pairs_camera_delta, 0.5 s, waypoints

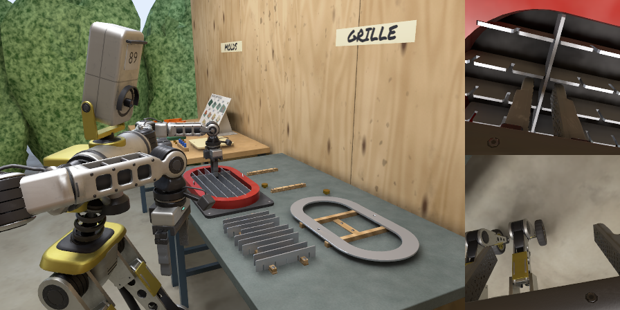R -123 214 789, 4 96 27, -18 27 -95, 110. L -82 84 1669, 4 96 27, 37 24 -90, 21. Base. Camera 569, -4 -96 -27

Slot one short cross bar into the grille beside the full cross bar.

R: position x=+0 y=+0 z=+0 | L: position x=+23 y=-20 z=-82 rotation rx=+0.0 ry=+0.0 rz=-0.1
